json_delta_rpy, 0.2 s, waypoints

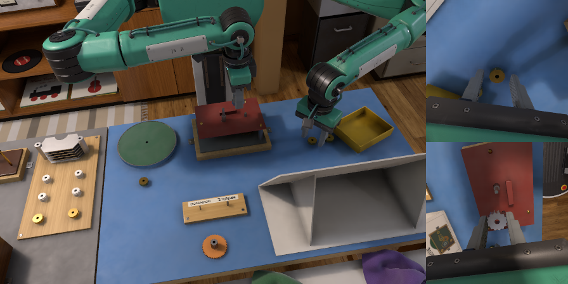R 470 24 162, 0 0 -100, -100 -2 0, 31. L 520 232 21, -1 0 -100, -75 -66 0, 44. Base. Camera 1145 -76 784, -65 2 -76, 12 99 -7

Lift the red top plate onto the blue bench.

{"right": {"position": {"x": 24.5, "y": -51.5, "z": 2.0}, "rotation": {"roll": -0.1, "pitch": 0.2, "yaw": 0.0}, "grip": 0.00}, "left": {"position": {"x": -0.7, "y": -6.3, "z": 33.3}, "rotation": {"roll": -0.1, "pitch": 0.0, "yaw": -0.8}, "grip": 0.25}}
